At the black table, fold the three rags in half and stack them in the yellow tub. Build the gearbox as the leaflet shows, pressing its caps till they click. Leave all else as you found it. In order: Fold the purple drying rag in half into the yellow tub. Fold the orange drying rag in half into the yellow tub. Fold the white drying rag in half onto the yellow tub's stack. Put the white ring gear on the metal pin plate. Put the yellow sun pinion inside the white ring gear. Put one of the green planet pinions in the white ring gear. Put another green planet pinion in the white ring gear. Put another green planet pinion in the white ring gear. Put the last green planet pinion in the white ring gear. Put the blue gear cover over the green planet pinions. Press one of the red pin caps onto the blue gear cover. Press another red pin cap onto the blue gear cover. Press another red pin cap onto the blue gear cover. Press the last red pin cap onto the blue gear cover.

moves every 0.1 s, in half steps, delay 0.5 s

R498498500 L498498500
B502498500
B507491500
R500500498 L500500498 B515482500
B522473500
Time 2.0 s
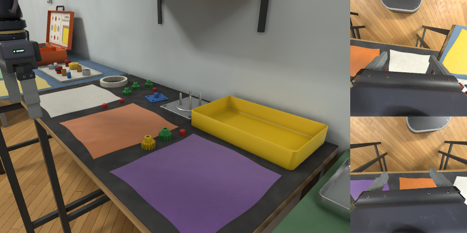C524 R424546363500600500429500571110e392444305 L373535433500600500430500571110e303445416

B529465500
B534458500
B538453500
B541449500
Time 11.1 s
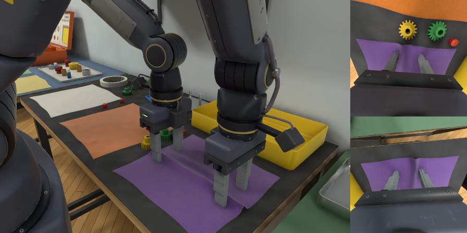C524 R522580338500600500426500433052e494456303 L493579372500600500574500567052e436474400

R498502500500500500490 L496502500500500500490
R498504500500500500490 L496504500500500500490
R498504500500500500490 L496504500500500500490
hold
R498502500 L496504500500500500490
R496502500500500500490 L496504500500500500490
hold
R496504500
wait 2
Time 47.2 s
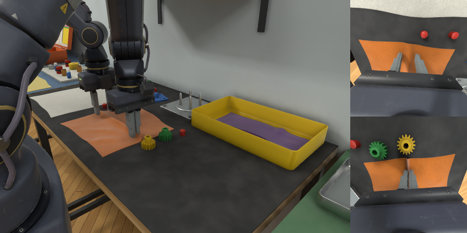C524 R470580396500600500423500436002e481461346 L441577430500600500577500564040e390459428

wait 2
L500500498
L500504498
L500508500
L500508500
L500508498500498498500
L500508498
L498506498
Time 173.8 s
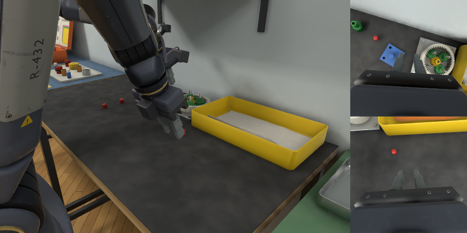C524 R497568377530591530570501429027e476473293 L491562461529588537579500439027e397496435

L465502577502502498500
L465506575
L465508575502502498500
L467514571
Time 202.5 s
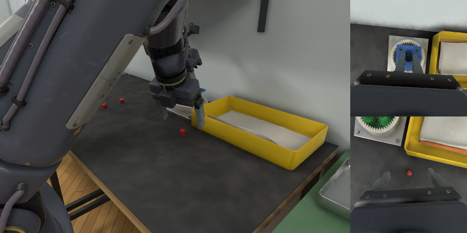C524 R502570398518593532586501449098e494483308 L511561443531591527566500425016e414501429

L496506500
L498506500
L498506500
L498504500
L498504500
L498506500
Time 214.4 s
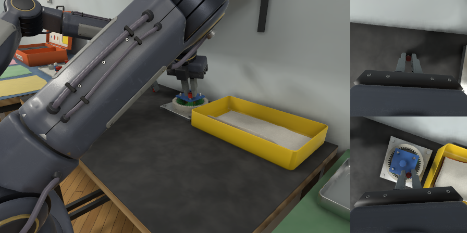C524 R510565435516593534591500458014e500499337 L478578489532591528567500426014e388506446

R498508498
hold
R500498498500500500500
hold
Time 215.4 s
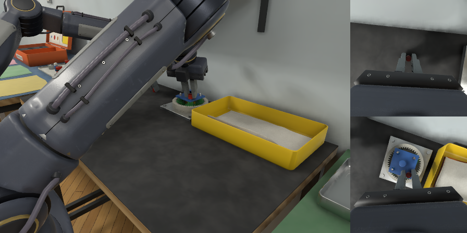C524 R510566435516593534591500458014e500499337 L478578489532591528567500426014e388506446

R498504498
R500506498
R500508500
R500512500
R500514500
R500514500
R500516500
R500520500
R502522500
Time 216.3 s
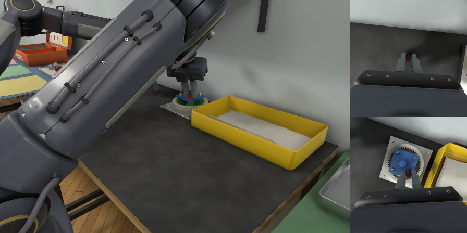C524 R510566435516592535591500458014e500499337 L478578489532590528567500426014e388506446

R502524500498500502500
R502526500
R502526500
R502528500
R500528500
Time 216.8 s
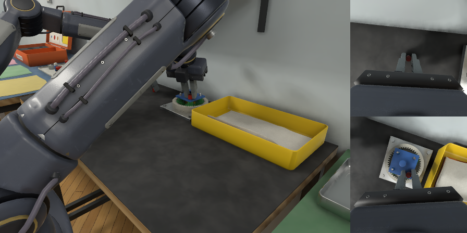C524 R510566435516592535591500458014e500499338 L478578488532590528567500426014e388506446

R502530500
R502532500
R502534502
R500500498498500500500
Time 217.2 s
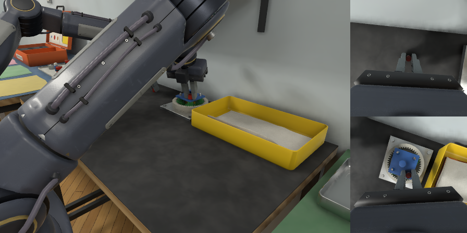C524 R510567436516592535591500458014e500499338 L478578488532590528567500426014e388507446

hold
hold
L498498498
hold
hold
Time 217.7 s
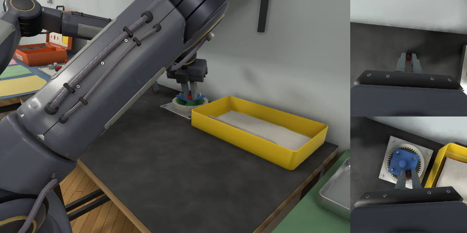C524 R510567436516592535591500458014e500499338 L478578488532590528567500426014e388507446

R498498498500500502500
hold
R500496498
R500494498498500500500
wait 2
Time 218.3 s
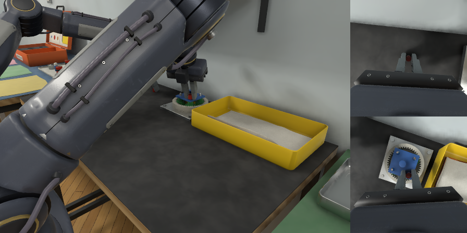C524 R510567436516592535591500458014e500499338 L478578489532591528567500426014e388506446

hold
hold
hold
R498498498
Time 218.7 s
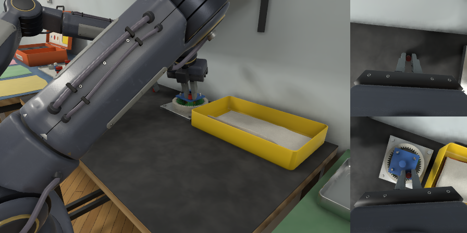C524 R510567436515593534591500458014e500499338 L478578489532591528567500426014e388506446

hold
hold
hold
hold
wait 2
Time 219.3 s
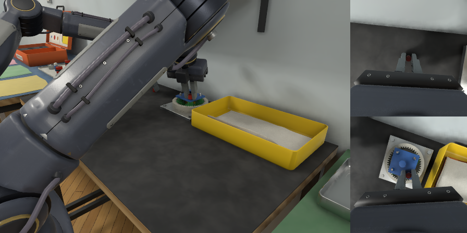C524 R510567436515593534591500458014e500499338 L478578489532591528567500426014e388506446

hold
R500498498500500500510
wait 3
R498500498
hold
R498496498
R498484498
R498472498
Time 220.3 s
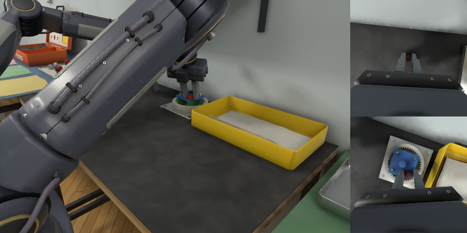C524 R510567436515593534591500458024e500499338 L478578489532591528567500426014e388506446

R500470498
R500472498
hold
R498494498
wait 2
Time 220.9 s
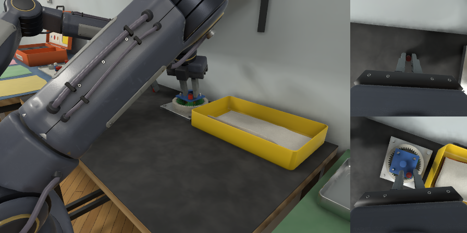C524 R510564436515593534591500458024e500498338 L478578489532591528567500426014e388506446

hold
hold
R500498496
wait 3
R496498480500500500540 L500482496
R492494459500502500540 L501464494
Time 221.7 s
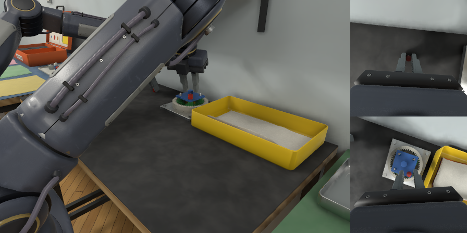C524 R510561436515593534591500458024e499497337 L478578489532591528567500426014e388506446

R486490436502504500540 L503442492
R481488424502506500540 L507434491
R481490416500508500540 L518440480500504500500
R482492412498508500540 L527452464500508500500
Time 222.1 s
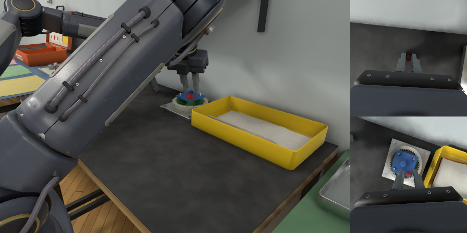C524 R510561435515593534591500458024e499497337 L478578489532591528567500426014e388506446

R484494414498510500533 L541470447500512500500
R483494418500510500500 L552480438500514500500
R485496424500510500500 L556490435500514500500
R487498426500510502500 L556492433500514500500
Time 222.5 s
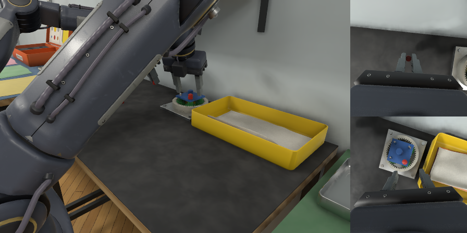C524 R508560424516592534590500456062e498491327 L479568488532590528567500426014e387503444

R486498434500510502500 L554494433500516500500
R485496438498510500500 L556496431500516500500
R485496442498508500500 L556498431500516498500e545514490
R487498449500508500500 L556498433500516498500
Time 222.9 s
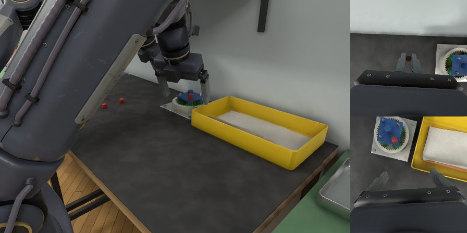C524 R504558407519592533587500450110e493483312 L487561478533591526561500421014e392501441

R486498451500508500500 L556500433500518498500
R486498453500508500500 L556500435500518500500
R487498447500510500500 L556502433500516500500
R485498446500510500500 L552502436500514500500
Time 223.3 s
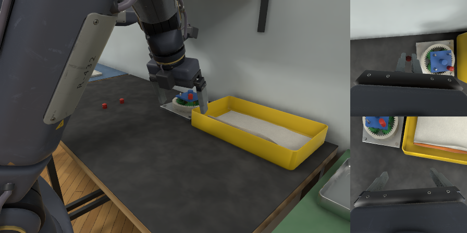C524 R502558393521593531583500444110e485478300 L499560465536591522552500414014e401502438

R486498451 L534504455500510498500
R489498461 L514506481500506498500
R494498475
hold
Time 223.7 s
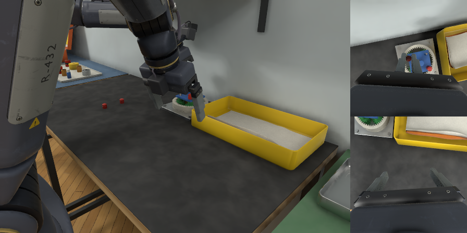C524 R499558382523592530579500439110e477474292 L511560451539591517541500409014e410505435

R498500498
hold
hold
R498498500
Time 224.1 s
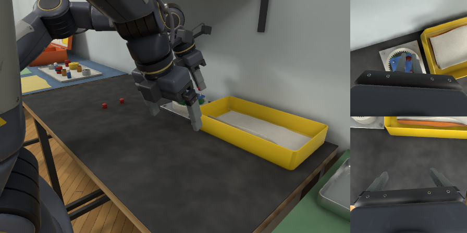C524 R497557373524592530577500436110e466471285 L519562442540591514534500406014e417507431

R498498502
hold
R496498500
hold
hold
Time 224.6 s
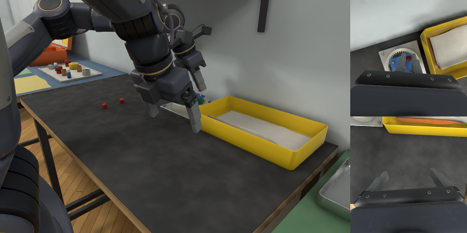C524 R497558371524592529577500436110e465471285 L519562442540590514533500406014e417507432

hold
L498500500
L498502500
L498504500
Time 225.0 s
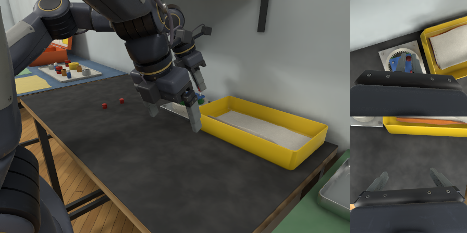C524 R497557372524592529577500436110e465471285 L519562442540590514533500406014e417507432

L498504500
L498504500
L498504500
L498504500
L498504500
L498504500
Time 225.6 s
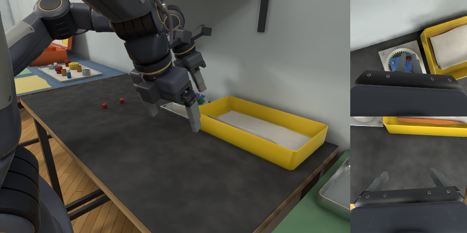C524 R497557372524592529577500436110e465471285 L519562442540590514533500406014e417507432

L498504500
L498504500
L498504500
hold
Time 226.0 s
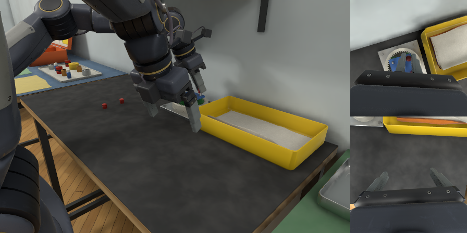C524 R497557372524592529577500436110e465471285 L519564442540591514533500406014e417507432

L498500500502500500500
hold
hold
hold
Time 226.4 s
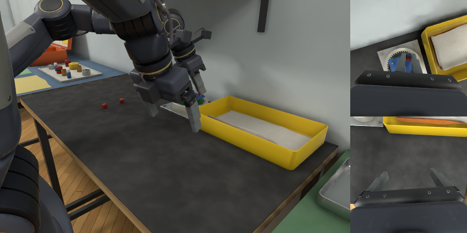C524 R497557372524592529577500436110e465471285 L519565442540590514533500406014e417508432

L498502500
L498504500
L498504500
L498506500
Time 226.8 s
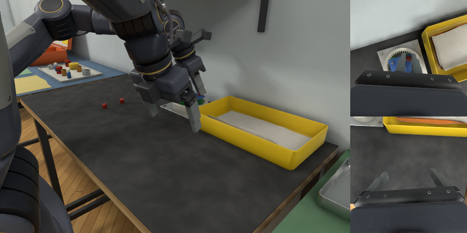C524 R497557372524592529577500436110e465471285 L519565442540590515533501406014e417508432

L498508500
L498510500
L498514500
L500516500
L500516500
L500518500
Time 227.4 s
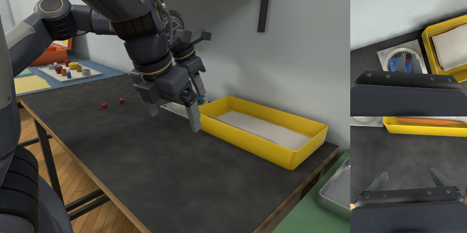C524 R497557372524592529577500436110e465471285 L519566442540590515533501406014e417508432

L500520500
L500522500
L500526500
L500528500
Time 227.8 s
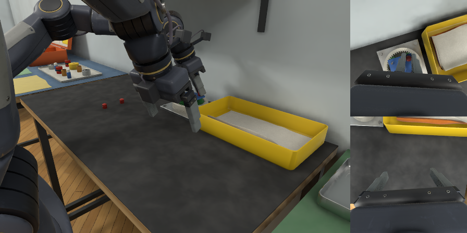C524 R497557372524592529577500436110e465471285 L519566442541590515534500406014e417508432

L500528500
L500528500
L500530500
L500532500
L500534500
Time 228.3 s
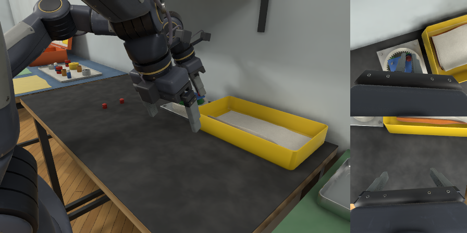C524 R497557372524592529577500436110e466471285 L519566442541590515534501406014e417508432

L500534500
L500500500500500500500
L500500500500500502500
hold
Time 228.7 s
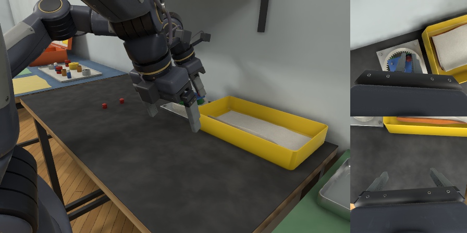C524 R497557371524592529577500436110e466471285 L519567442542590515534501406014e417508433

hold
L500500500500500500500
hold
hold
L498500500500500502500
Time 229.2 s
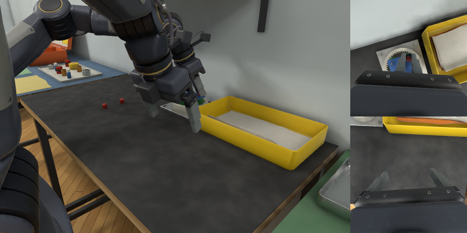C524 R497558372524593529577500436110e465471285 L519567442541590515534501406014e417508432

L498498500
L498496500
L498494500
hold
hold
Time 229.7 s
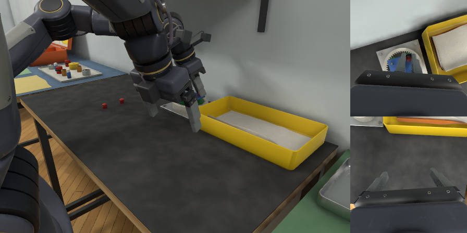C524 R497557372524592529577500436110e465471285 L519567442541590515534500406014e417508432

hold
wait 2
L498498500
hold
hold
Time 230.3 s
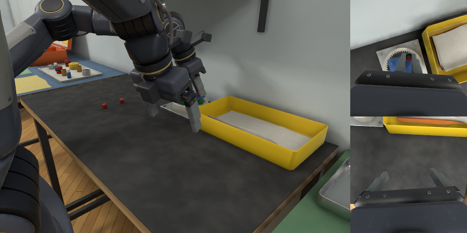C524 R497557372524593529577500436110e465471285 L519567442540591515534500406014e418508432

hold
hold
hold
hold
hold
L498498500500500500512
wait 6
L498494498
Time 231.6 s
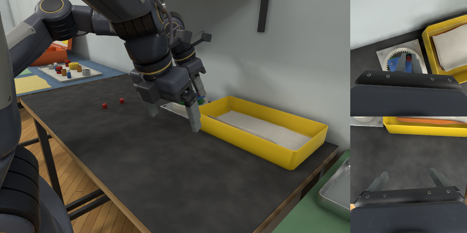C524 R497557372524592529577500436110e465471285 L519567442540590515534500406018e417508432

L498484498
L498476498
L498472500
L498476500
L498480500
L498488498
hold
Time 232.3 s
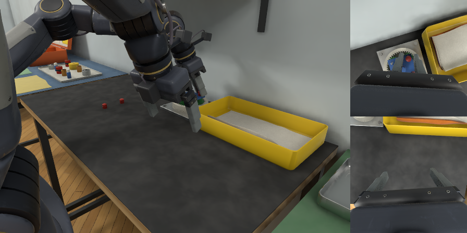C524 R497557372524592529577500436110e465471285 L519565442540590515534501406026e418507432

hold
hold
hold
hold
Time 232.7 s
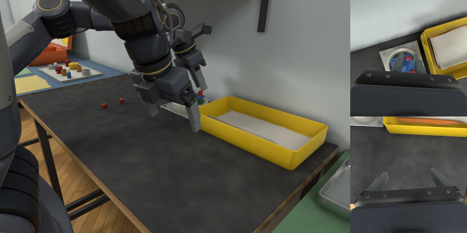C524 R497557372524592529577500436110e465471285 L519561442540590515534501406026e417506431

L498500502
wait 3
L478498504500496500500
L455496510500492500500
L430494516500488500500
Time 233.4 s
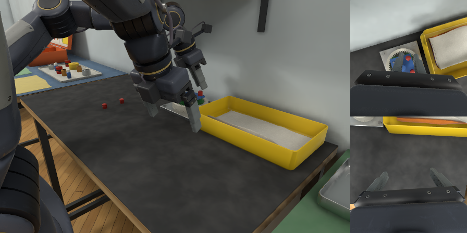C524 R497557372524592529577500436110e465471285 L519560442540590515534501406026e417506431

L416496519498486500500
L408498522498484500500
L410498522500484502500
L410500522500482502500
